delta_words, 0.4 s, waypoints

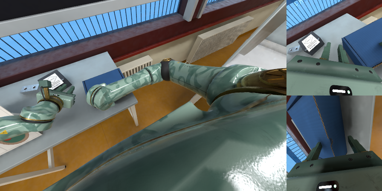R -199 464 261, -26 82 50, 37 57 -73, 85. L -373 396 266, -19 46 87, 90 43 -4, 24. Base. Camera 1386, 0 87 49, 100 0 0

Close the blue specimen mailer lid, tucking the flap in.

R right 1 down 5 away 1 tipnear 1 tipright 1 close 1 L left 28 down 2 away 10 tipnear 3 ccw 4 tipleft 16 open 6 B500500500
